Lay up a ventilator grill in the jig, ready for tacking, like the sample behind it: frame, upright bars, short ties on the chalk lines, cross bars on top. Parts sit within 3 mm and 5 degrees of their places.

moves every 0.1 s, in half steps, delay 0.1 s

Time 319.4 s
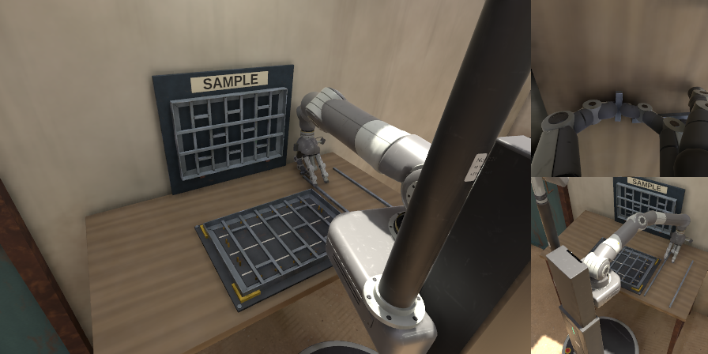C532 R555669530505599490547489412003t500484657i530613666m500511659r470615665e550565444

R500500500i500492505r500492505
R500484500i500492505r500492505
R498466497t500515491i500492505r500492505
R489446472501498497500i500492505r500492505
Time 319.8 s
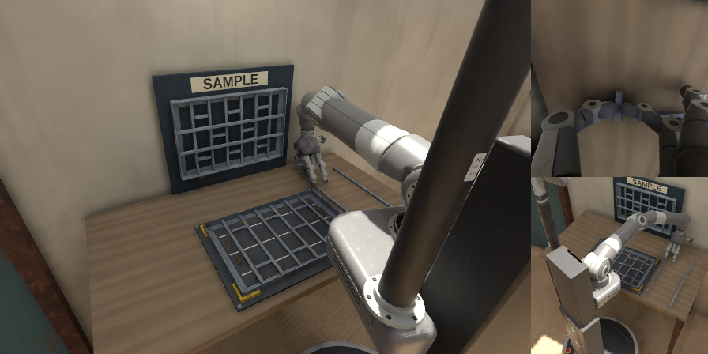C532 R555665530505599490547489412003t500484657i530604672m500510660r470607670e549563444

R477436441500498496500i500494503r500492505
R465452416500500496500r500491504e420418435
R462480401500500493500
R461496395499498491500i500498501r500496502
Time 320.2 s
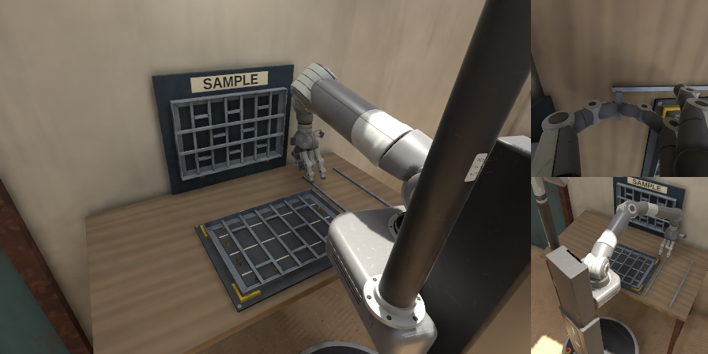C532 R548656513508599491547488413003t500484657i530598675m500511660r470597675e533545430

R461498395497498492500i500497501r500498501
R460498393497500492500
R460500393497500492500
R458500394497500492500
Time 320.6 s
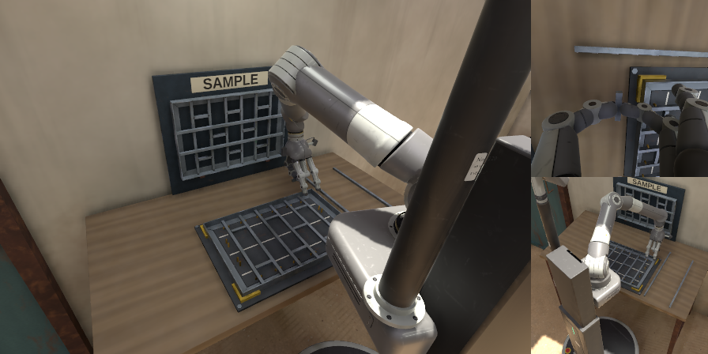C532 R539656489513599490547485413003t500484657i530595676m500511660r470595676e520535413

R459498396497500492500
R459500396497500492500
R458500394497500492500
R459500396498498494500
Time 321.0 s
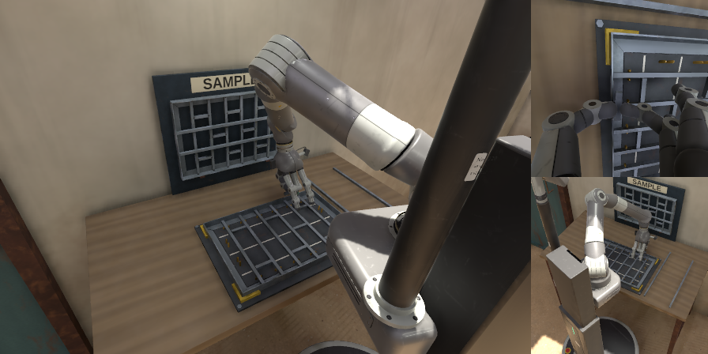C532 R530656466518598490546482413003t500484657i530595676m500511660r470595676e511529394

R462500396498498494500
R462500396497500492500
R459500396497500492500
R461500395498500494500
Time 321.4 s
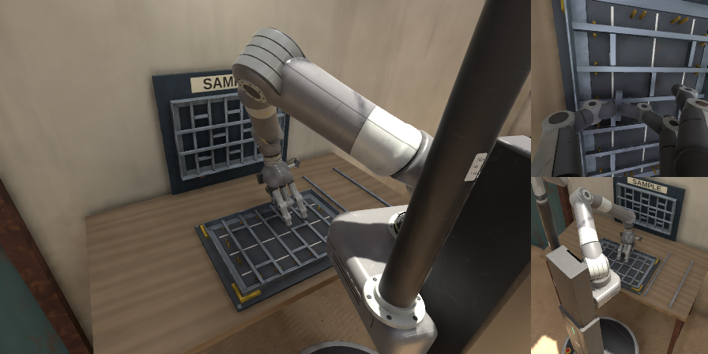C532 R521656443523597490546480414003t500484657i530595676m500511660r470595676e506525374

R462502396498500494500
R465506408497500495500
R470512424497500495500
R482516450
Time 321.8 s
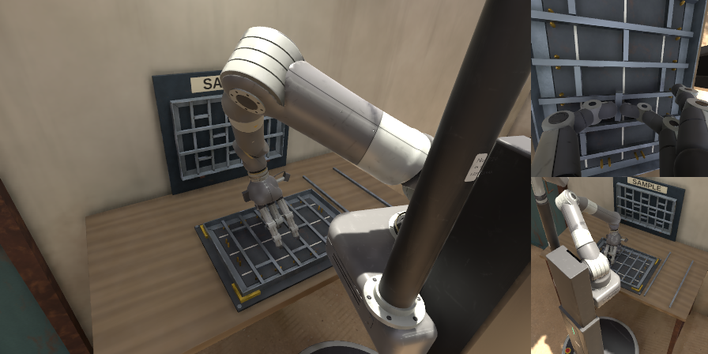C532 R513657422527596489545477414003t500484657i530595676m500511660r470595676e504524357

R489516472499500498500
R495510489
hold
hold
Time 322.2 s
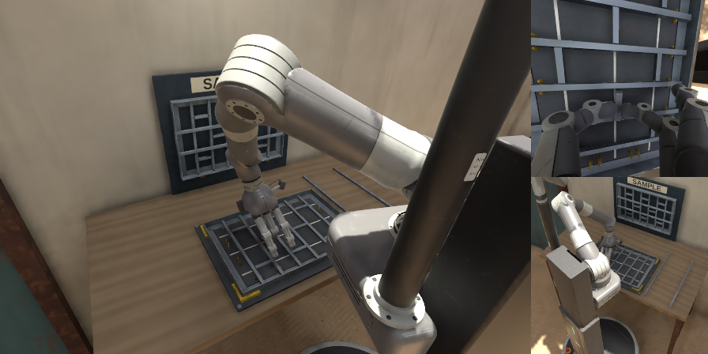C532 R512660418528595489545477414003t500484657i530595676m500511660r470595676e503526355

hold
R501506502498502501500
R498512501
R498514501
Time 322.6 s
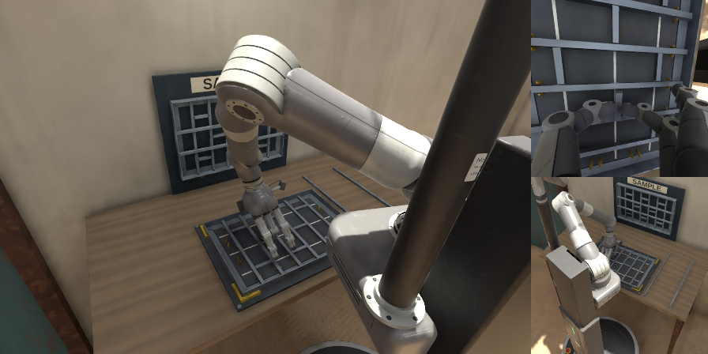C532 R512661418527595488544476414003t500484657i530595676m500511660r470595676e503527356

R500512500
R500510500498500504500
R498508501495500508500
R500506500493500514500
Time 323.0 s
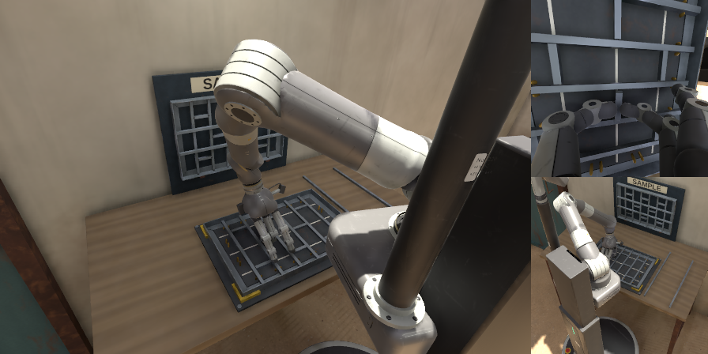C532 R511664418525596486545476414003t500484657i530595676m500511660r470595676e503527359

R502506499489500519500
R504508502489500519500
R504506502493500514500
R503504501495500508500
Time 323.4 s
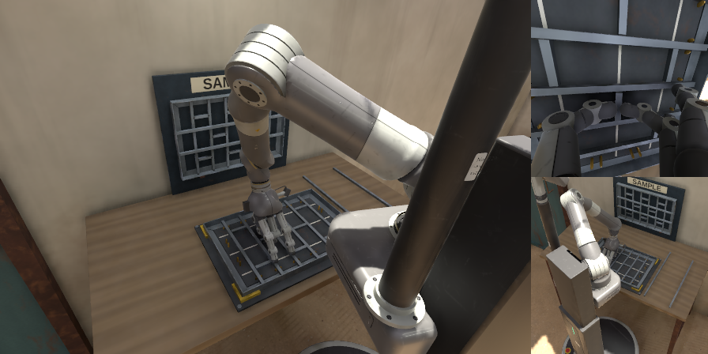C532 R512665419513597479548476416003t500484657i530595676m500511660r470595676e506523369

hold
hold
Rt500511493m500483490
Rt500504498m500494497
Rt500499500m500501500
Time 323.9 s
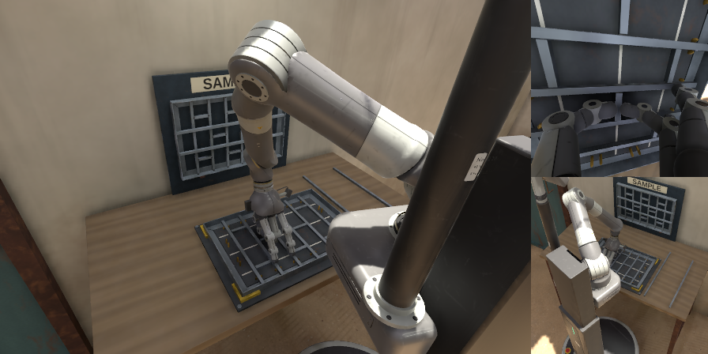C532 R512665418511597479548476416003t500484657i530595676m500511660r470595676e506522370

Rt500498500m500502500
Rt500496500m500503499
Rt500494500m500503499
Rm500503500
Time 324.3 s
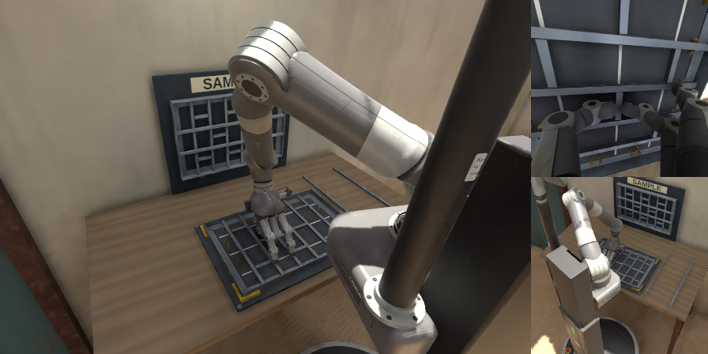C532 R512665418511597479548476416007t500483657i530595676m500513660r470595676e506522370

Rt500494501
hold
Rt500496502
Rt500496502
hold
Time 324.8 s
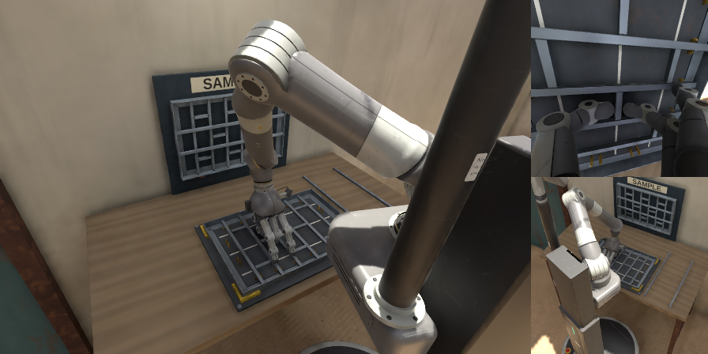C532 R512665418511597479548476416014t500479657i530595676m500516660r470595676e506522369

hold
R504486502t500494502i500515492m500504500r500514492
R513468509500496500500i500517491r500517491
R544458531503482501500t500500501i500520488r500517490
R572460553503468501500t500503500i500516489r500515490
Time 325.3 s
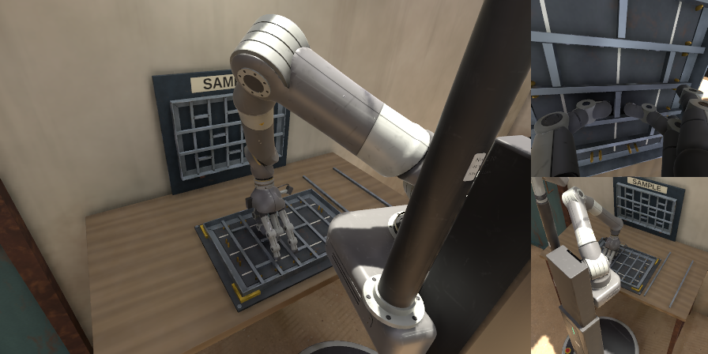C532 R514660420511597480551477417021t500474658i530608669m500519660r470608669e510517370

R590476566501462502500i500513490r500513490
R595492570502460503500t500503499i500509493r500511492
R597500569504460502500
R598500568505458504500t500501500i500502498
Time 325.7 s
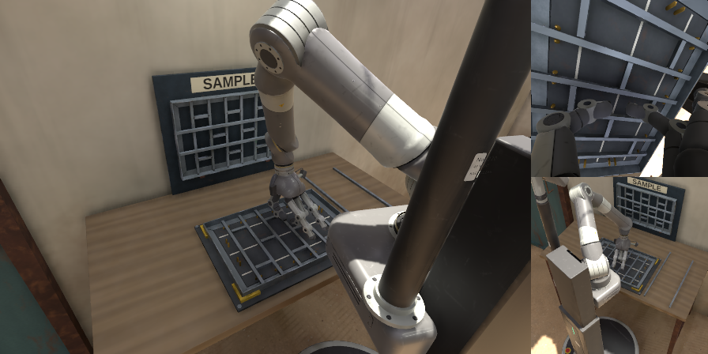C532 R534656435514598486574480436019t500477658i530623658m500520660r470623658e517512384

R597500569505458504500r500501499
R597500569504460502500i500501499
R597500569502460503500i500504496
R597500569503460505500
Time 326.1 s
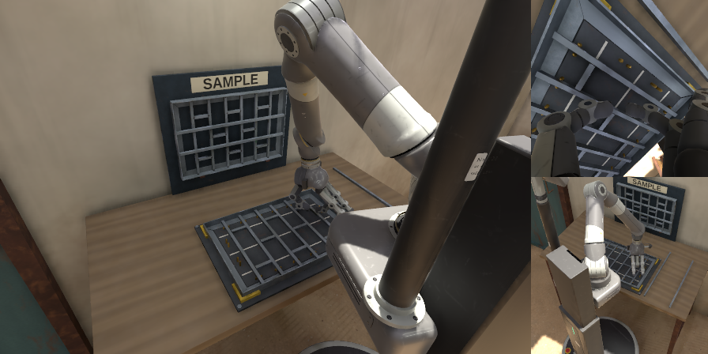C532 R556656450515599493591484462018t500478658i530622660m500520660r470624657e529509400

R598498570503460505500i500503497
R597498569502460503500i500504497
R597500569502460503500
R597500569502460506500i500502498
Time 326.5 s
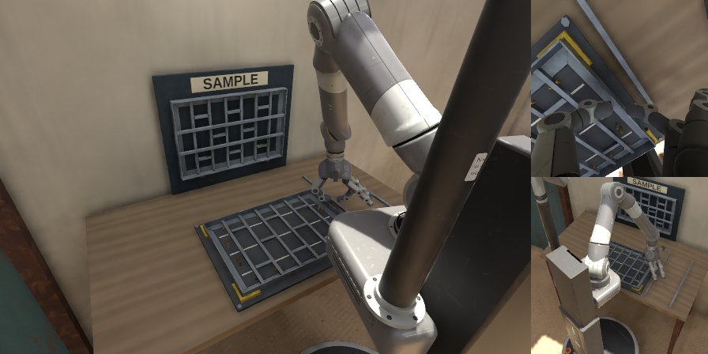C532 R578656466513599498599487492018t500478658i530624658m500520660r470625657e547508416

R598500570502460506500
R599500569500458504500
R597500569500458504500
R594502568500460504500
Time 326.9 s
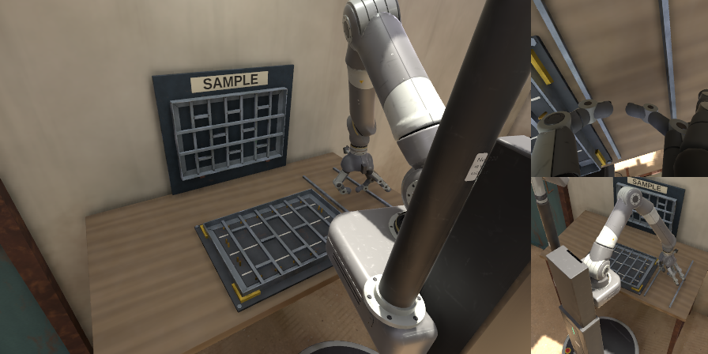C532 R600657481509600501597491525018t500478658i530625657m500520660r470625657e568510428

R586508559500466504500
R569516548500472504500
R545520533499482503500
R524520518500490500500
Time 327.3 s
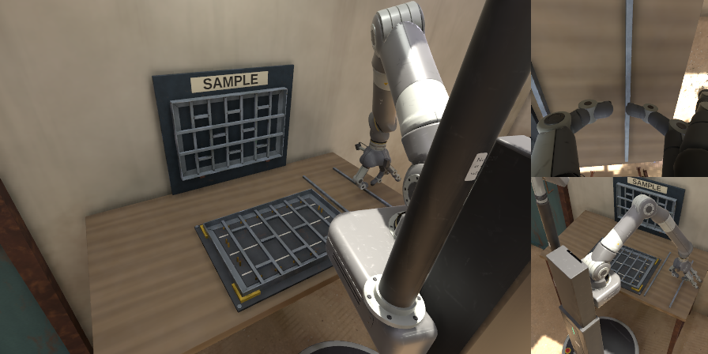C532 R617659494505600502588495548018t500478658i530625657m500520660r470625657e584516436

R507514507
hold
hold
hold
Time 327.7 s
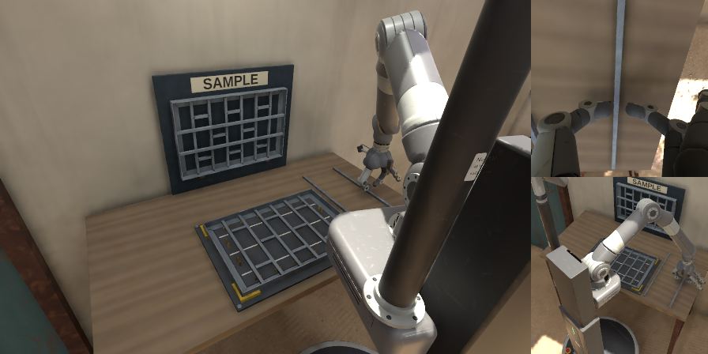C532 R619661495505600502586495550018t500478658i530625657m500520660r470625657e585518437

R497514499
R494530499501500502500
R494532499
R497522499
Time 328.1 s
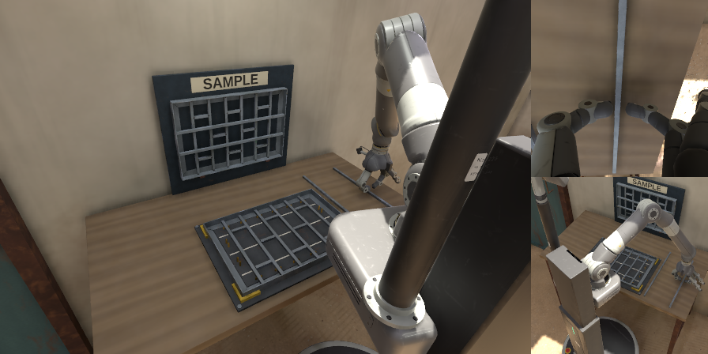C532 R618666495504600502586495550018t500478658i530625657m500520660r470625657e585520438

R500516500
R500514500
hold
hold
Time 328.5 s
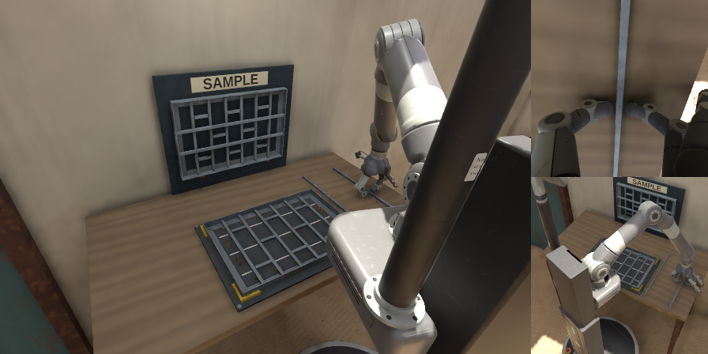C532 R618669495504600503586495550018t500478657i530625657m500520660r470625657e586522439

Rt500503500m500496500
Rt500504501m500495500
Rm500495500
Rt500504501m500495500
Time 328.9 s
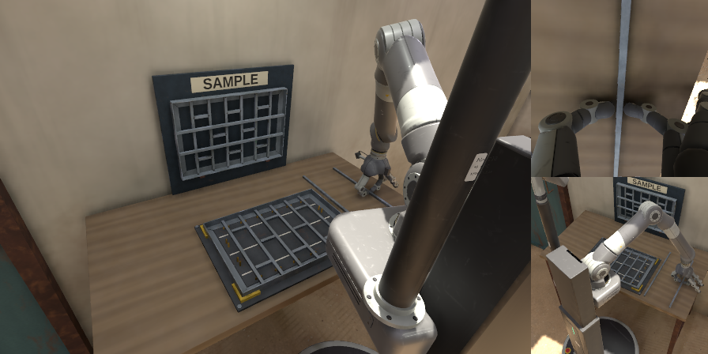C532 R618669495504600503586495550011t500481657i530625657m500516660r470625657e586522439

Rm500495500
Rt500503501m500500499
Rt500501500m500501499
Rt500504497i500497503m500491495r500497503
Rt500509494i500493506m500481489r500493506
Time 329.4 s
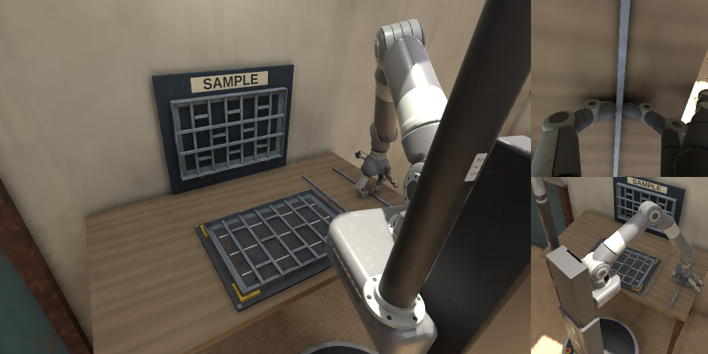C532 R618669495504600503586495550008t500484658i530625657m500515660r470625657e586522439

Rt500513491i500493506m500475484
Ri500492506m500477486r500492506
Rt500513492i500492506r500492506
Ri500492506m500477486r500492506
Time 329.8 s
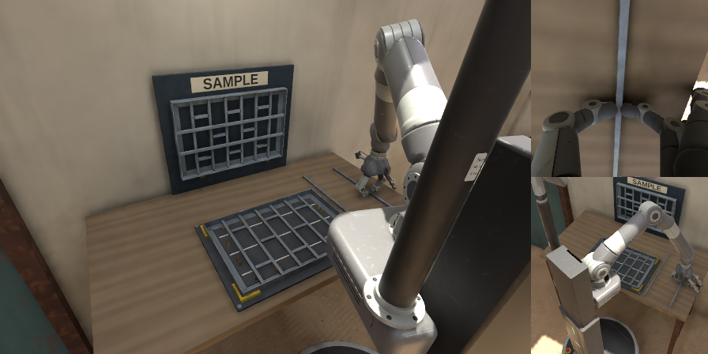C532 R618669495504600503586495550003t500485657i530616664m500512659r470617664e586522440

Ri500492505r500492505
R500502500i500492505r500492505
R500500500t500514492i500492505r500492505
R499484498i500492505r500492505
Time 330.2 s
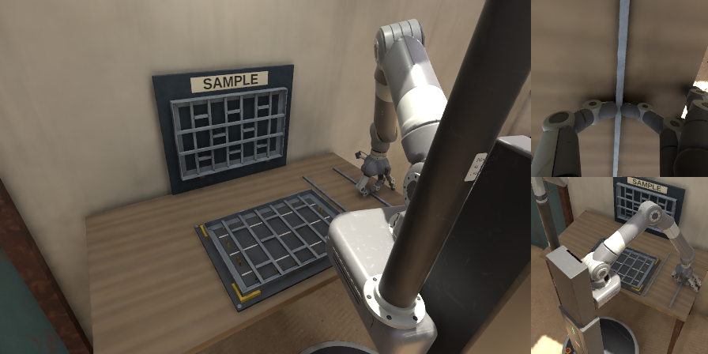C532 R618669495505600503586494550003t500485657i530610668m500511659r470611668e585522439

R492462495498496501500
R473434484500486500500t500514491i500492504r500492505
R446418468502476499500i500494503r500493504
R421438451502464496500i500494503
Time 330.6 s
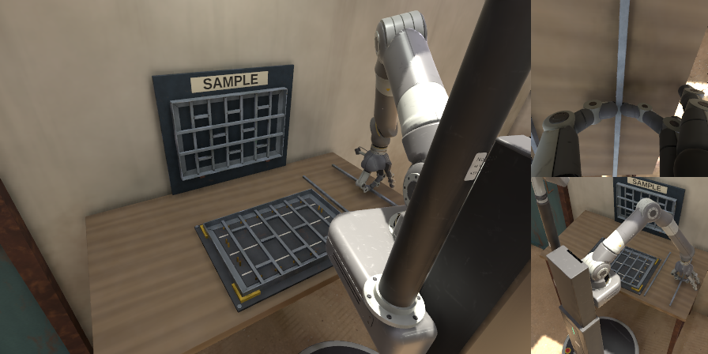C532 R614659493505600504582494556003t500485657i530601673m500511660r470602673e582511432

R403472441502456496500i500494503r500498501
R396492438502454496500
R399496439502454496500r500499500
R399498436502452496500
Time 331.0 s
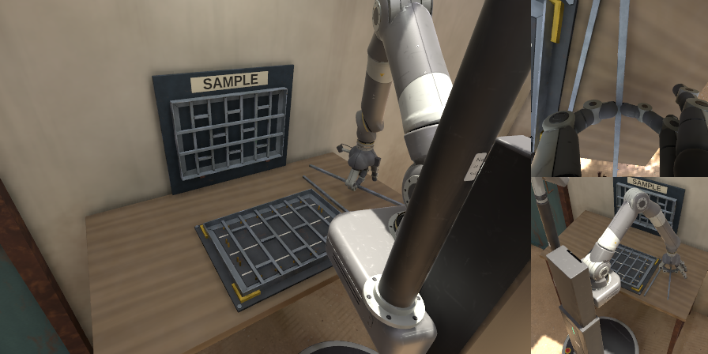C532 R593653480506599509559490580003t500485657i530595676m500511660r470598675e573501420

R398500437502452499500
R398498437502454499500r500497501
R398498437503454498500
R398498437504454500500
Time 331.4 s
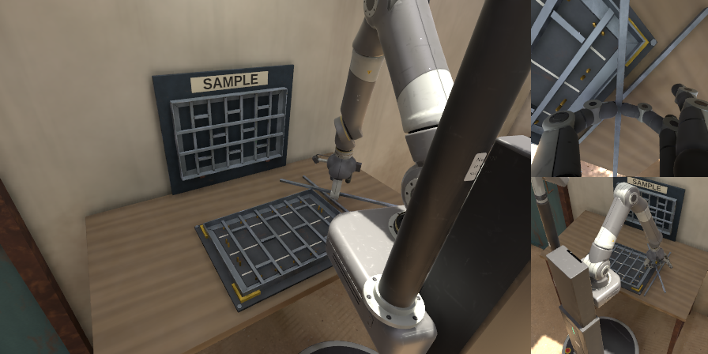C532 R570653466504599513526486595003t500485657i530595676m500511660r470596676e564496411

R398498437504454500500
R401498438504452500500
R399498436504452502500
R401498438504454502500
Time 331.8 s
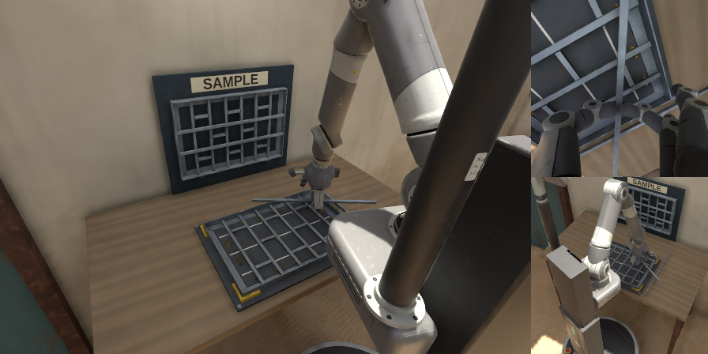C532 R547653452499598518490482598003t500485657i530595676m500511660r470595676e555493403

R402500440504456502500
R410504446504458502500
R427508454503464501500
R452512469503478501500
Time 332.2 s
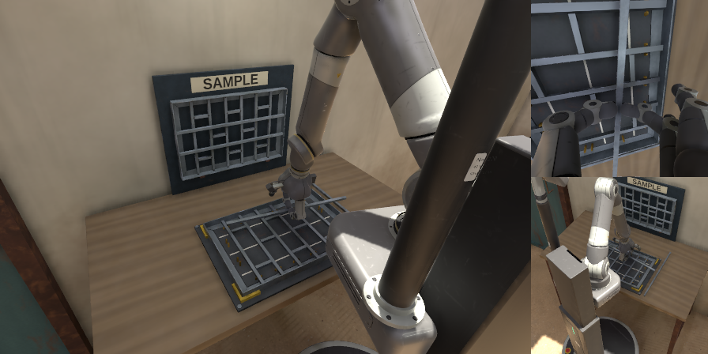C532 R526654440492598520458479588003t500485657i530595676m500511660r470595676e546494396

R473516484501488502500
R490510492
hold
R502498499
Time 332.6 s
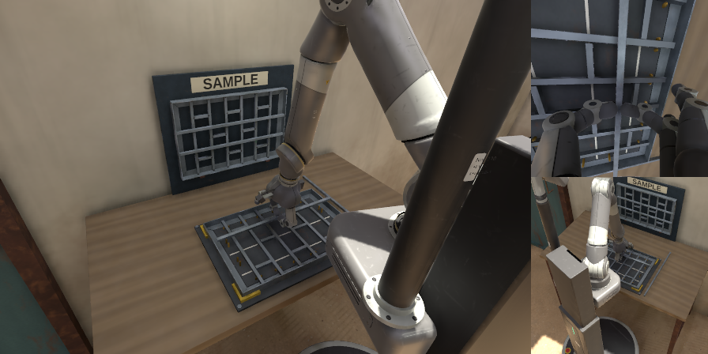C532 R520657436490597520451478584003t500485657i530595676m500511660r470595676e544495396

hold
hold
hold
R500502500502498499500
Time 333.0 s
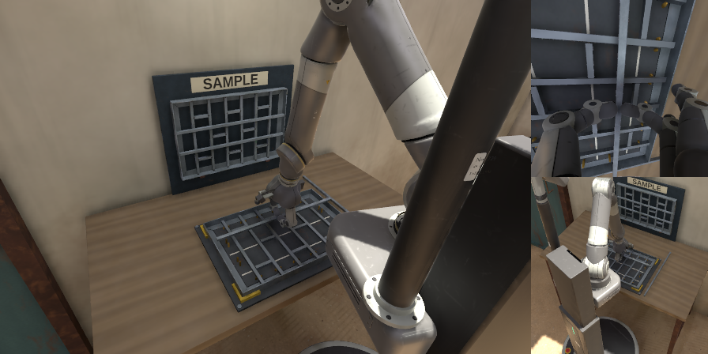C532 R520657436490597520451478584003t500485657i530595676m500511660r470595676e544496396

R499508498
R499512498
R497510499
R497508499
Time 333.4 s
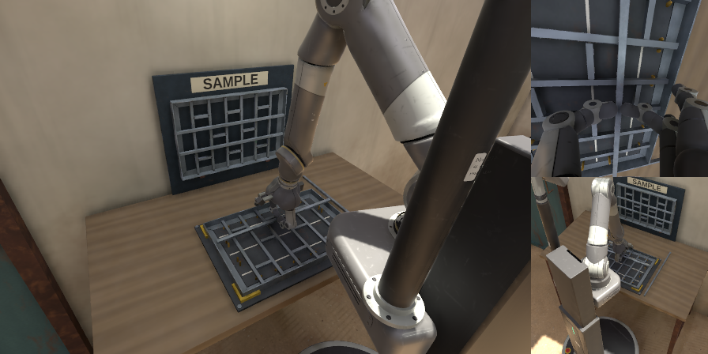C532 R520659436490597521450477584003t500485657i530595676m500511660r470595676e541498397

R496506498
R498508497
R500508500499500503500
R501508502
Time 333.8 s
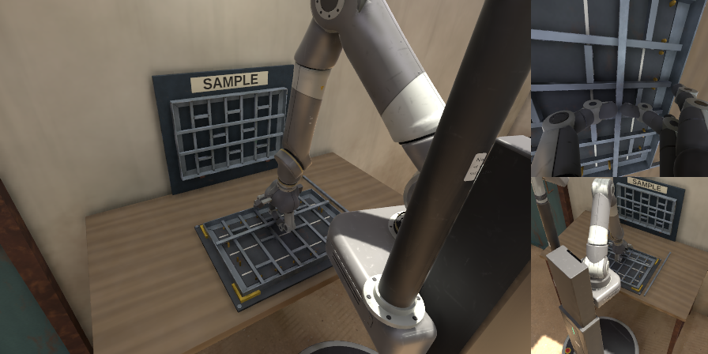C532 R519662436490597520450477584003t500485657i530595676m500511660r470595676e540499399

R503506501499500503500
R502504499
R503504501
hold
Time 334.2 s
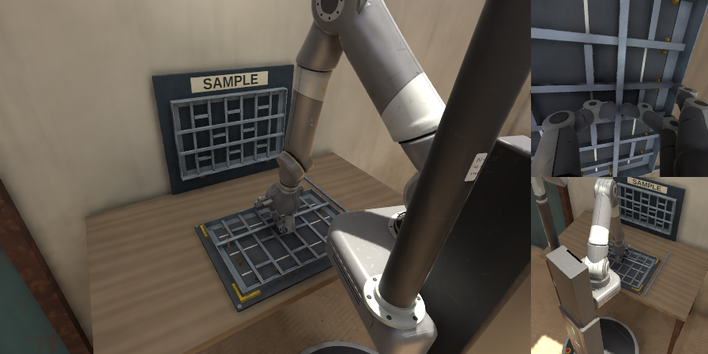C532 R520663436488597520451477584003t500485657i530595676m500511660r470595676e541500401

hold
hold
R498500501t500507496m500488494
Rt500501500m500499500
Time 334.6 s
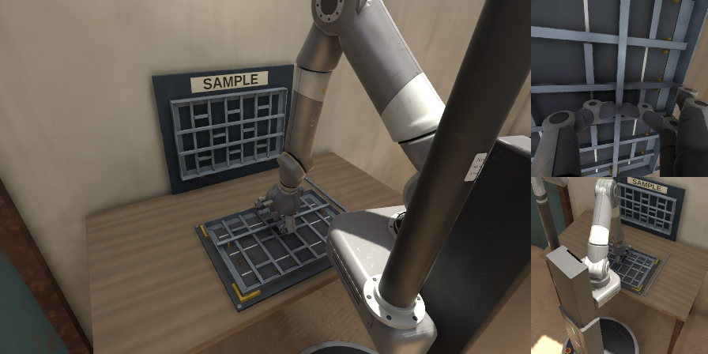C532 R520663436488597520451477584003t500485657i530595676m500511660r470595676e541500401

Rt500498500m500501500
Rt500497500m500502500
Rt500496500m500503499
Rt500496500m500503499
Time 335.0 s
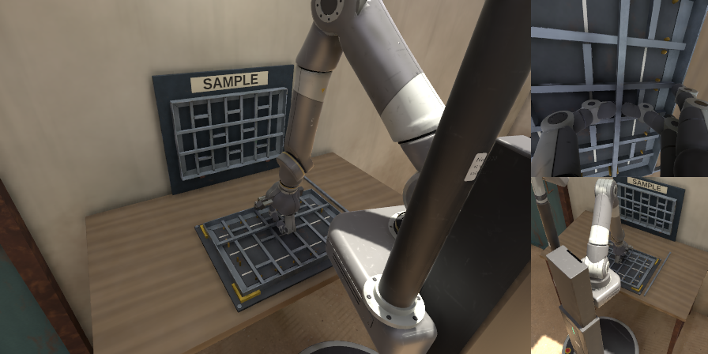C532 R520663436488597520451477584008t500482658i530595676m500514660r470595676e541500401

hold
Rt500499500i500513493m500503500r500514493
Ri500519490r500520489
Ri500519489r500520488
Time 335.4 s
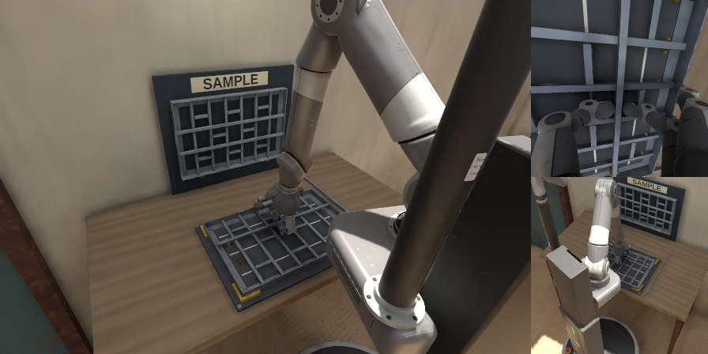C532 R520663436488597520451477584014t500480658i530605672m500517660r470605671e541500401

Ri500515490r500515489
Ri500511491r500512491
Ri500510491
Ri500508493r500505496
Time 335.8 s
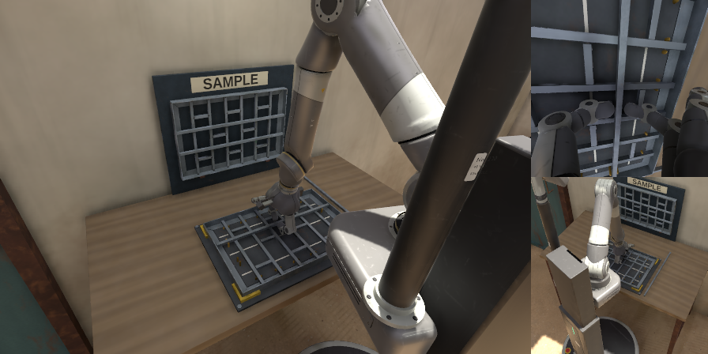C532 R520663436488597520451477584015t500480658i530620661m500518660r470622659e541500401

Rr500502498
R502490499t500499500m500502500
R502474499499502498500
R505452504496510498500
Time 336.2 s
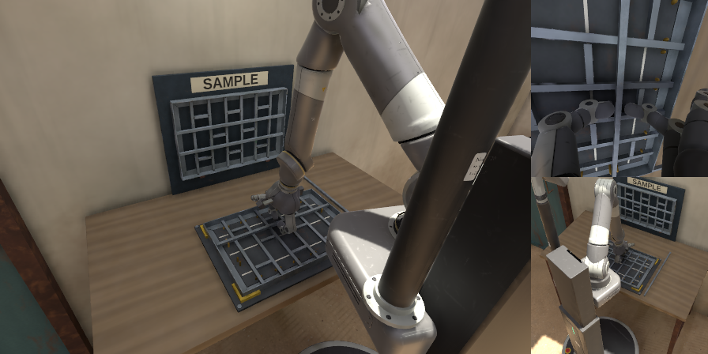C532 R520661436489597520451477584016t500479658i530623659m500519660r470624657e542498399

R515428512491524497500t500499500i500502498
R525432520487538494500
R530460524484546494500
R531486525481552496500
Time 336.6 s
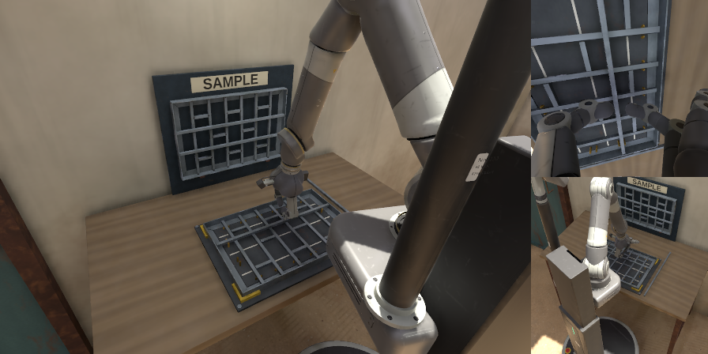C532 R525648439496599513474486596018t500479658i530623659m500519660r470624657e549491392

R535498528479552497500i500503497
R537500528480552499500
R536500527481552500500
R533500526481552503500
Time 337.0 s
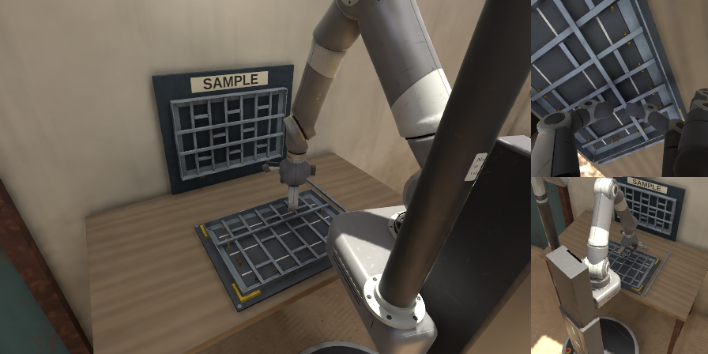C532 R533648445499600498515502599018t500478657i530623659m500520660r470624657e550493399

R536500527480552506500
R538500526481552507500
R538500526482552509500
R537502524483550511500
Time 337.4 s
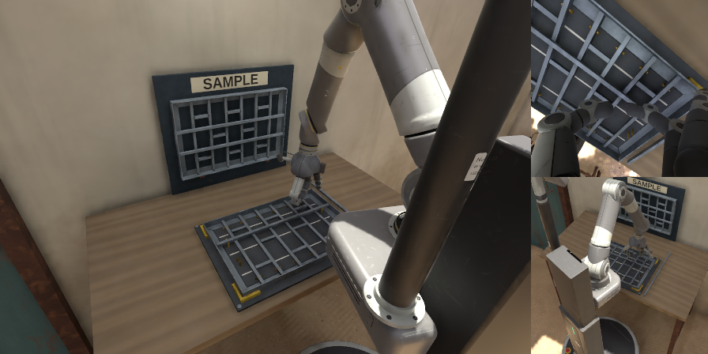C532 R541647450490598485553518583018t500478658i530622659m500520660r470624657e556496408

R537502524484552513500
R537504524487548513500
R532508520490542514500
R523512514493534512500
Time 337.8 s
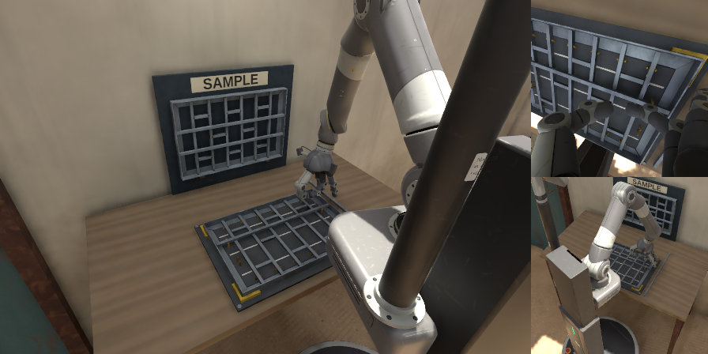C532 R548649455474595481576532556018t500478658i530622659m500520660r470624657e565499416

R515516509495522508500
R510516505498512504500
hold
hold
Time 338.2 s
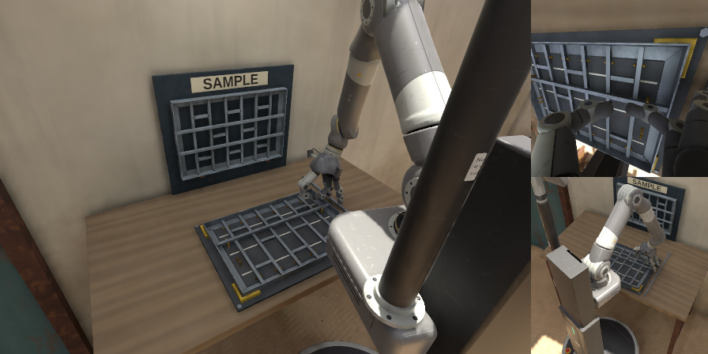C532 R550651457469593482581536547018t500478658i530622659m500520660r470624657e568501420

hold
hold
R499514498
R496526498
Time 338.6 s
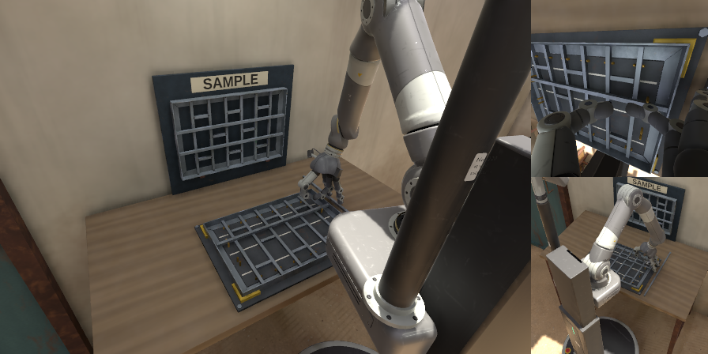C532 R550652457469593482581536547018t500478658i530622659m500520660r470624657e568502420

R497528499
R500520500
R503512501
R507506503
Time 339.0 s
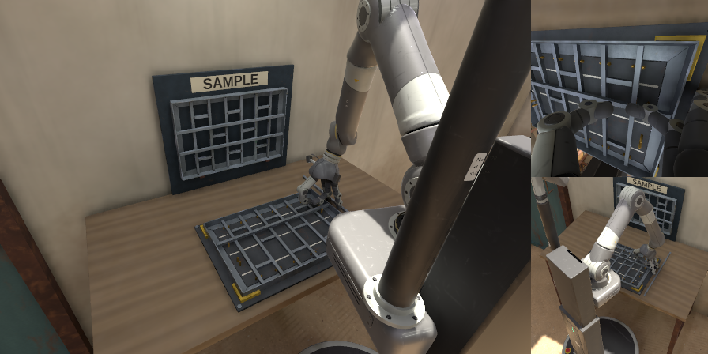C532 R550657457469593482581536547018t500478658i530623659m500520660r470624657e568505424

R510502505
R515498509498500501500r500501499
R527494516498500504500i500502498
R535494521497500507500
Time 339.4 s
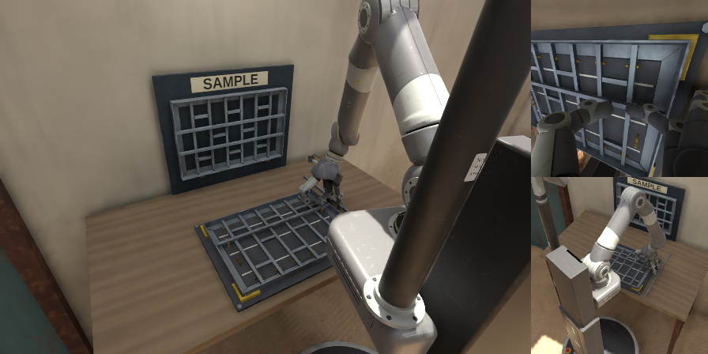C532 R553657459468593481580537546018t500478658i530622660m500520660r470623658e570506425

R530494517i500505496
R519494511497500502500i500504496
R507492503498500501500i500503497r500503498
R500486500
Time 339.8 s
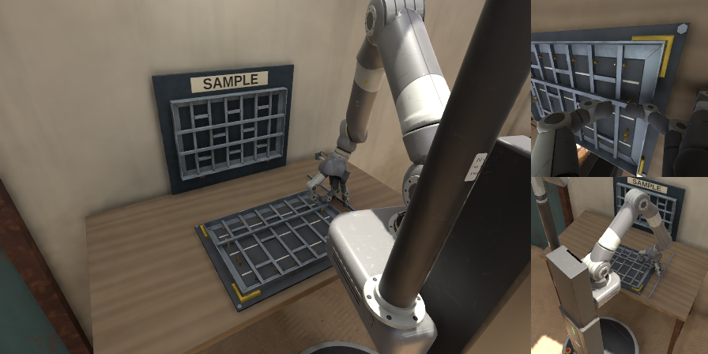C532 R558656461465591480579541546018t500478658i530624658m500520660r470624657e574507427

R499476498i500502498
R499472498i500501499
R498480501r500499501
R500494500
